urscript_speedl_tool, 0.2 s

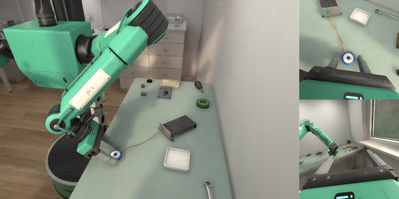R -632 263 484, 83 7 -56, -56 -2 -83, 110. L -124 501 443, 68 74 3, 4 0 -100, 57. Camera 521, -1 54 84, 100 1 0

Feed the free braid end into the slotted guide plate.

speedl(in_tool([0.000, 0.000, 0.000, 0.00, 0.00, 0.00]), a=5) # right
rq_move(0) # right
speedl(in_tool([0.011, -0.004, -0.005, 0.00, 0.00, 0.00]), a=5) # left
rq_move(124) # left
